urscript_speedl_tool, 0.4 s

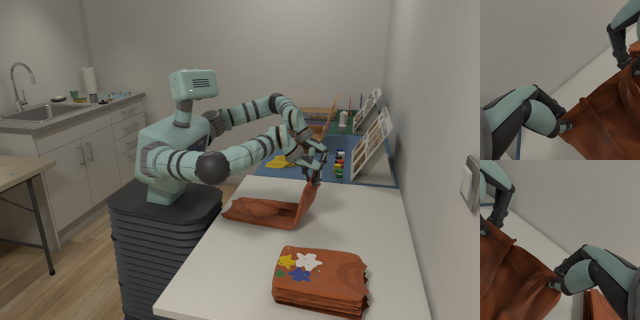R 230 508 1111, 11 98 17, 94 -5 -32, 0, tips 13 30 105, 18 41 105, 4 39 105. L 276 507 1241, -2 98 -19, -95 4 31, 0, tips 14 -27 105, 18 -40 105, 3 -38 105. Base. Camera 690, -1 35 94, 100 3 0

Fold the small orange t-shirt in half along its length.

speedl(in_tool([0.001, -0.009, -0.007, 0.00, 0.00, 0.00]), a=5) # right
rq_move(254) # right
set_thumb([0.000, 0.000, 0.000]) # right
set_index([0.000, 0.000, 0.000]) # right
set_middle([0.000, 0.000, 0.000]) # right
speedl(in_tool([0.001, 0.010, -0.006, 0.00, 0.00, 0.00]), a=5) # left
rq_move(255) # left
set_thumb([0.000, 0.000, 0.000]) # left
set_index([0.000, 0.000, 0.000]) # left
set_middle([0.000, 0.000, 0.000]) # left
set_base([-0.217, 0.000, -0.003])
